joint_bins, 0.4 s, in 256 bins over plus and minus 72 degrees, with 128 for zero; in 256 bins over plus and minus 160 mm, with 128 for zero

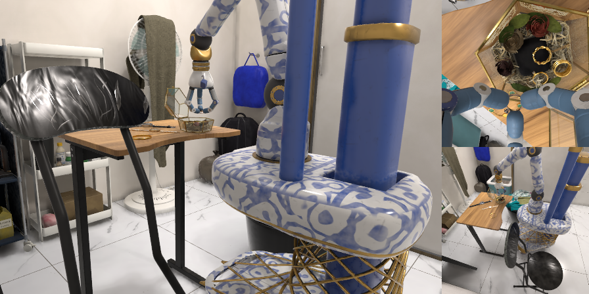R joints -16 8 -24 119 -1 48 -28, 439 -58 749, 8 -8 -99, 93 38 4, 14, tips 0 -16 133, 13 7 133, -13 7 132. Torso joints 274. Base. Camera -406 757 875, 66 -72 -21, -74 -68 2

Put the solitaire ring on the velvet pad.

124 124 131 132 124 128 136 0 128 128 128 128 128 128 128 128 128 128 128 128 128
